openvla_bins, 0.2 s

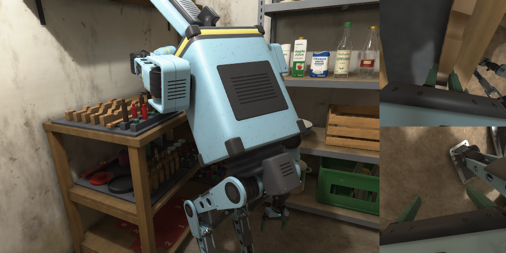R 439 542 1294, -10 95 30, -97 -3 -22, 110. L -31 -205 1439, 5 95 31, 89 11 -45, 24. Base. Camera 1172, -4 -95 -32

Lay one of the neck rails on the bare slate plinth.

128 128 128 128 128 128 255 129 133 129 128 128 129 3 128 128 128
